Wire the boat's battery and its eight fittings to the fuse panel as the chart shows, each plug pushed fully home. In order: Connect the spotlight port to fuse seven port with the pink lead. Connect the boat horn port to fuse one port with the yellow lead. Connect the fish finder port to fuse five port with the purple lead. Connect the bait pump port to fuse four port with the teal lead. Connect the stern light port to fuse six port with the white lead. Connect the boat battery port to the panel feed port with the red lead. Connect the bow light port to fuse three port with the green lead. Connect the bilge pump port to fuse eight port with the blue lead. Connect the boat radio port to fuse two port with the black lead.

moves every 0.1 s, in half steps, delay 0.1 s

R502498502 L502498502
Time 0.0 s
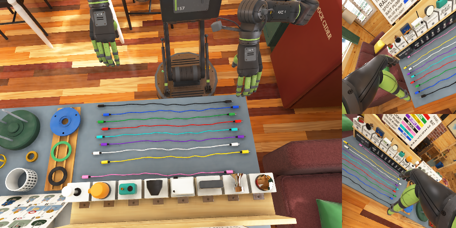C568 R447648371500600501506501400096t515488623i521606624m504606625r487607622l472604602e399616455 L551665349500600500494500600096t515512623i521394624m504394625r487393622l472396602e611648409

R502492502 L502494502
R502480502e500484500 L500482502e500484500
R502466504e500468500 L500466504e500468500
R502454504e500458500 L502452504e500458500
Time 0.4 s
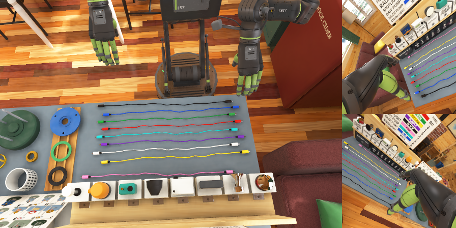C568 R447646371500600501506501400096t515488623i521606624m504606625r487607622l472604602e399615455 L551662349500600500494500600096t515512623i521394624m504394625r487393622l472396602e610647409

R502446504e504454500 L502446502e498454500
R502450502e502456500 L502450502e498456500
R500458502e500460500 L502460502e500460500
R500460502e500460500 L502460502e500462500
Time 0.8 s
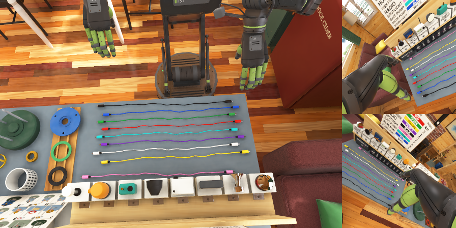C568 R447635371500600501506501400096t515488623i521606624m504606625r487607622l472604602e400605455 L551651349500600500494500600096t515512623i521394624m504394625r487393622l472396602e610637409

R502460502e500460500 L502460504e500462500
R502458504e500460498 L502460504e500462500
R502458504e500460498 L502458502e500460500
R502462504e500462498 L502462502e500462500
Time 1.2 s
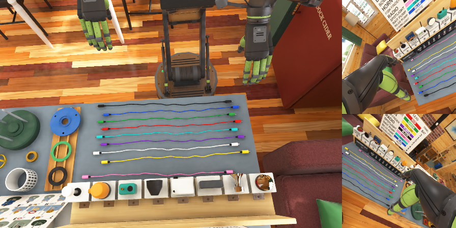C568 R447626371500600501506501400096t515488623i521606624m504606625r487607622l472604602e400596455 L551643349500600500494500600096t515512623i521394624m504394625r487393622l472396602e610628409

R502472502e498466498 L500472504e502470500
Re498480498 Le502486500
L502496502
hold
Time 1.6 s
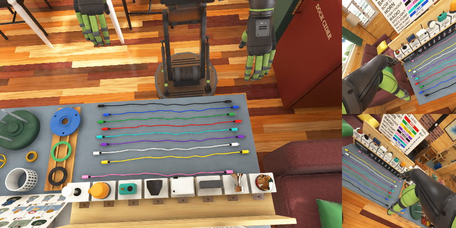C568 R447622371500600501506501400096t515488623i521606624m504606625r487607622l472604602e399590455 L551638349500600500494500600096t515512623i521394624m504394625r487393622l472396602e611622409

hold
hold
hold
Li499500500m500507500r500502500
Li497500500m500533494r500520501l501508504
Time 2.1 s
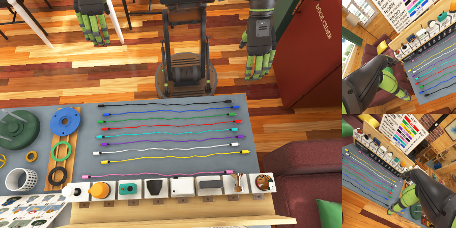C568 R447622371500600501506501400096t515488623i521606624m504606625r487607622l472604602e399590455 L551638349500600500494500600096t515512623i521394624m504394625r487393622l472396602e611622409

Li495500500m501555473r501552487l503537506
Li495500500m502550457r502562457l507561486
Lm502527461r502541447l506553460
Ll505526456
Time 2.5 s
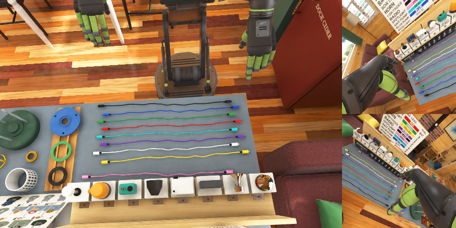C568 R447622371500600501506501400096t515488623i521606624m504606625r487607622l472604602e399590455 L551638349500600500494500600076t515512623i516395624m505448600r488446606l474435607e611622409

Lm500502493r501501488l501504474
Lm500501494r500500498l500500492
Lr500500498
Lm500500497r500499497l500500498
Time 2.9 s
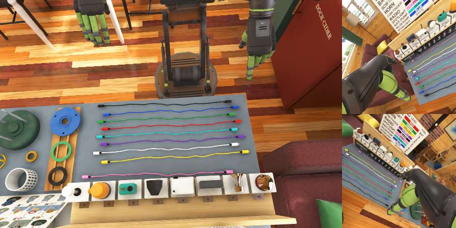C568 R447622371500600501506501400096t515488623i521606624m504606625r487607622l472604602e399590455 L551638349500600500494500600072t515512623i515395624m506456577r490460570l479461564e611622409

Lr500500498
Lr500500498l501500498
L502500502l500500498
L506506500
L512516495500500496500
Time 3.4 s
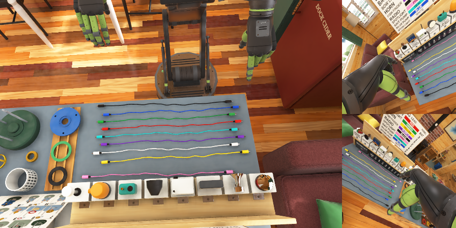C568 R447622371500600501506501400096t515488623i521606624m504606625r487607622l472604602e399590455 L551638349500600500494500600072t515512623i515395624m506456574r490460566l479461561e611622409

L519530490498500494500e504530496
L527546488497500492500e508550495
L535558485499500488500e512558499
L543568484499500486500e514562503
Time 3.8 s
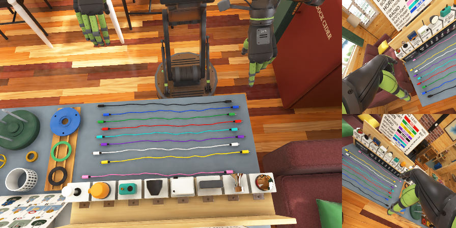C568 R447622371500600501506501400096t515488623i521606624m504606625r487607622l472604602e399590455 L555645346504600499494501600072t515512623i515395624m506456574r490460566l478461560e612628408

Re502496498 L547578486497500484500e517568507
R502498504 L551586492497500482500e517574513
L560592497498500478500e518580519
L564596503500500476500e516584525
